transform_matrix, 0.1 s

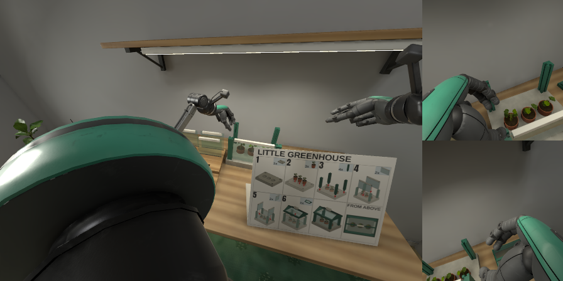R 588 226 368, -12 73 -67, 99 15 -1, 35, tips 15 22 124, 24 72 125, 6 72 125, -10 40 66, -21 39 59. L 431 539 238, 36 -33 -87, -76 -65 -7, 36, tips 15 -21 125, 24 -72 126, 6 -72 126, -10 -40 65, -21 -39 58. Base. Head 60 35. Camera 64 76 586, 39 70 -60, 86 -51 -4
right matrix: -0.099 0.988 -0.119 0.588 0.666 0.154 0.730 0.226 0.740 -0.007 -0.673 0.368; gripper: 0.035; thumb: 0.015 0.022 0.124; index: 0.024 0.072 0.125; middle: 0.006 0.072 0.125; ring: -0.010 0.040 0.066; little: -0.021 0.039 0.059
left matrix: 0.541 -0.761 0.359 0.431 -0.690 -0.645 -0.329 0.539 0.481 -0.069 -0.874 0.238; gripper: 0.036; thumb: 0.015 -0.021 0.125; index: 0.024 -0.072 0.126; middle: 0.006 -0.072 0.126; ring: -0.010 -0.040 0.065; little: -0.021 -0.039 0.058
base: 0.000 0.000 0.000
head: 1.040 0.618

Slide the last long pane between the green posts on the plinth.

right matrix: -0.098 0.988 -0.118 0.588 0.666 0.154 0.730 0.226 0.739 -0.007 -0.673 0.368
left matrix: 0.549 -0.749 0.372 0.401 -0.687 -0.657 -0.309 0.583 0.476 -0.086 -0.875 0.230; ring: -0.010 -0.040 0.066; little: -0.021 -0.039 0.059
head: 1.039 0.618
